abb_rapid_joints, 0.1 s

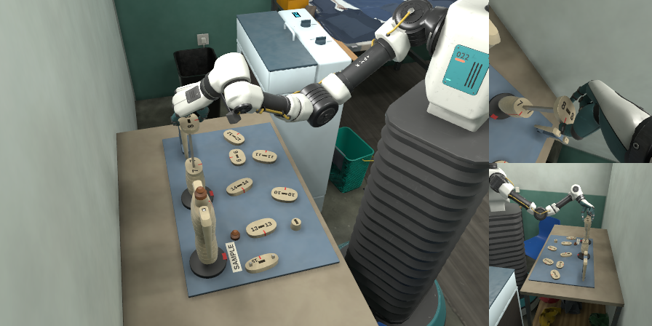R joints 46 19 76 -22 -93 1, 554 -495 327, -24 -43 -87, 88 -47 -1, 31, tips 16 15 124, 15 77 126, 6 45 62, -10 43 56, -22 42 51. Torso joints 457. Base. Camera 1062 231 979, -52 -52 -68, -71 70 0
MoveAbsJ [46.4,18.8,76.1,-21.5,-92.8,0.6], vmax, fine, tool0;
g_MoveTo 30.7;
Set_thumb [15.5,15.3,124.4];
Set_index [15.3,77.2,125.6];
Set_middle [6.3,44.8,62.4];
Set_ring [-10.1,43.0,55.9];
Set_little [-22.1,42.1,51.0];
Set_torso [456.9];
Set_base [0.0,0.0,0.0];

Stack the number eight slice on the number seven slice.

MoveAbsJ [45.7,19.0,74.7,-22.3,-91.5,2.5], vmax, fine, tool0;
g_MoveTo 15.4;
Set_thumb [16.3,30.6,122.3];
Set_index [16.3,61.6,122.6];
Set_ring [-10.4,42.4,56.0];
Set_little [-21.4,41.3,50.9];
